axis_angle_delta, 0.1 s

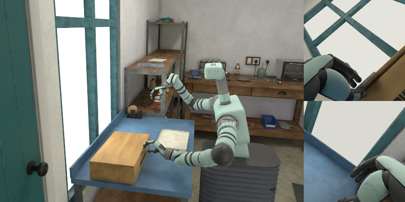R 574 -320 209, 16 26 -95, 99 0 17, 43, tips 13 12 105, 18 67 105, 3 67 105. L 523 308 103, 88 -18 -44, -43 8 -90, 12, tips 13 -27 104, 18 -52 105, 3 -52 105. Base. Camera 290 1589 758, 16 -95 -28, -98 -17 3

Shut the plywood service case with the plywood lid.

right position: 0.0 0.0 0.0; rotation: 0.95 -0.29 -0.09 0.1; gripper: 4.4; thumb: 0.0 0.0 0.0; index: 0.0 -0.1 0.0; middle: 0.0 0.0 0.0
left position: -0.1 0.0 -0.4; rotation: 0.69 0.06 -0.72 0.7; gripper: 1.0; thumb: -0.1 -0.1 -0.1; middle: 0.0 0.1 0.0
base: 0.0 0.0 0.0
